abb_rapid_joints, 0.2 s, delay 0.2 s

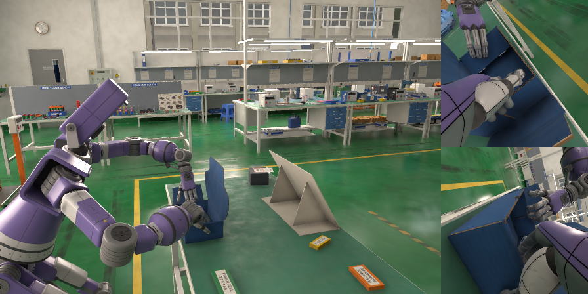R joints 84 52 -61 98 101 -40 -84, 572 -108 51, 56 23 -80, -16 97 17, 34, tips 15 20 124, 21 71 125, 4 66 124, -12 64 122. L joints 114 48 -90 89 106 -63 -54, 543 163 61, 6 14 -99, -4 99 14, 0, tips 64 -96 80, 23 -81 105, 5 -84 111, -13 -78 106. Torso joints 346. Base. Camera 331 -1288 691, 25 94 -24, 97 -26 -2
T_ROB_R: MoveAbsJ [83.7,51.6,-61.3,98.2,100.5,-40.1,-84.1], vmax, fine, tool0;
T_ROB_R: g_MoveTo 33.7;
T_ROB_R: Set_thumb [14.8,20.0,124.0];
T_ROB_R: Set_index [20.7,71.2,125.4];
T_ROB_R: Set_middle [4.2,66.1,124.2];
T_ROB_R: Set_ring [-12.2,64.0,121.8];
T_ROB_L: MoveAbsJ [114.4,48.0,-89.6,88.8,105.8,-63.4,-54.2], vmax, fine, tool0;
T_ROB_L: g_MoveTo 0.0;
T_ROB_L: Set_thumb [64.0,-96.0,80.1];
T_ROB_L: Set_index [23.3,-80.8,104.8];
T_ROB_L: Set_middle [5.0,-83.9,111.5];
T_ROB_L: Set_ring [-13.0,-78.3,105.7];
Set_torso [345.7];
Set_base [0.0,0.0,0.0];

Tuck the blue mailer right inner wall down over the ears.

T_ROB_R: MoveAbsJ [75.6,52.4,-56.7,98.8,105.5,-33.8,-100.3], vmax, fine, tool0;
T_ROB_R: g_MoveTo 18.2;
T_ROB_R: Set_thumb [15.1,28.3,123.0];
T_ROB_R: Set_index [20.7,59.7,123.2];
T_ROB_R: Set_middle [4.2,61.0,124.2];
T_ROB_R: Set_ring [-12.2,61.0,121.8];
T_ROB_L: MoveAbsJ [114.3,47.1,-90.5,87.9,105.0,-64.0,-53.8], vmax, fine, tool0;
T_ROB_L: Set_thumb [64.3,-95.6,79.4];
T_ROB_L: Set_index [23.3,-81.3,105.5];
T_ROB_L: Set_middle [5.0,-83.8,111.5];
T_ROB_L: Set_ring [-14.4,-81.3,107.6];
